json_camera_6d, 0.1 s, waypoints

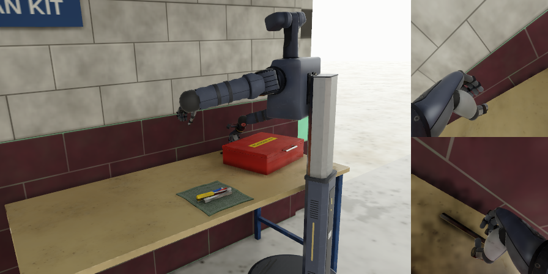R 198 66 2299, 5 97 24, -44 -20 88, 14, tips 17 26 106, 17 68 108, 6 44 74, -10 40 66, -22 39 60. L -101 -89 1830, -19 82 54, 57 54 -62, 30, tips 15 -24 124, 21 -70 125, 4 -70 126, -13 -69 122, -27 -72 109. Base. Camera 697, -4 -97 -25
{"right": {"position": [0.198, 0.066, 2.299], "rotation": [-0.896, 0.151, -0.418, -0.442, -0.196, 0.876], "gripper": 0.014, "thumb": [0.017, 0.026, 0.106], "index": [0.017, 0.068, 0.108], "middle": [0.006, 0.044, 0.074], "ring": [-0.010, 0.040, 0.066], "little": [-0.022, 0.039, 0.060]}, "left": {"position": [-0.101, -0.089, 1.830], "rotation": [0.801, -0.188, 0.568, 0.567, 0.541, -0.621], "gripper": 0.030, "thumb": [0.015, -0.024, 0.124], "index": [0.021, -0.070, 0.125], "middle": [0.004, -0.070, 0.126], "ring": [-0.013, -0.069, 0.122], "little": [-0.027, -0.072, 0.109]}, "base": [0.000, 0.000, 0.000]}

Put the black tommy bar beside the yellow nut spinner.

{"right": {"position": [0.198, 0.071, 2.301], "rotation": [-0.896, 0.150, -0.419, -0.442, -0.190, 0.877], "gripper": 0.015, "thumb": [0.016, 0.025, 0.106], "index": [0.017, 0.068, 0.108], "middle": [0.006, 0.043, 0.074], "ring": [-0.010, 0.040, 0.066], "little": [-0.021, 0.039, 0.060]}, "left": {"position": [-0.101, -0.089, 1.830], "rotation": [0.801, -0.189, 0.568, 0.568, 0.538, -0.623], "gripper": 0.030, "thumb": [0.015, -0.024, 0.124], "index": [0.021, -0.070, 0.125], "middle": [0.004, -0.070, 0.126], "ring": [-0.013, -0.069, 0.122], "little": [-0.027, -0.072, 0.109]}, "base": [0.000, 0.000, 0.000]}
